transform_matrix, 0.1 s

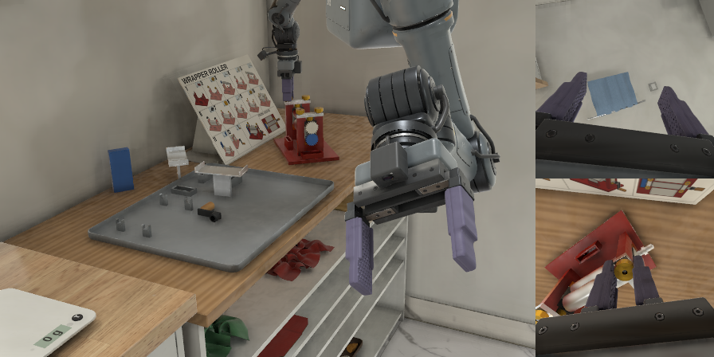R 87 -814 1012, 1 0 -100, -31 -95 -1, 24. L 161 703 1208, 19 82 -54, -77 47 44, 94. Base. Camera 331 1212 1499, -8 -93 -35, -99 10 -4
right matrix: 0.949 -0.314 0.006 0.087 -0.314 -0.949 0.005 -0.814 0.005 -0.006 -1.000 1.012; gripper: 0.024
left matrix: -0.612 -0.767 0.192 0.161 -0.329 0.468 0.821 0.703 -0.719 0.439 -0.538 1.208; gripper: 0.094
base: 0.000 0.000 0.000

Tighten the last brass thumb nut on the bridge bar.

right matrix: 0.701 -0.713 0.008 0.088 -0.713 -0.701 0.002 -0.815 0.004 -0.007 -1.000 1.012; gripper: 0.000
left matrix: -0.613 -0.767 0.192 0.161 -0.328 0.468 0.820 0.703 -0.719 0.439 -0.539 1.208
